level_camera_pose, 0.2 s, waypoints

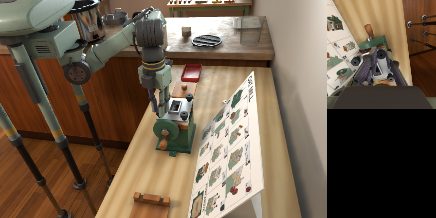R -56 472 638, 0 100 0, -84 0 54, 23. Base. Camera 645, -5 60 80, 100 9 0
R486618410500600500416500554023 B500500500

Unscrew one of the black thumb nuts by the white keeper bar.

R486618409500600500400500507014
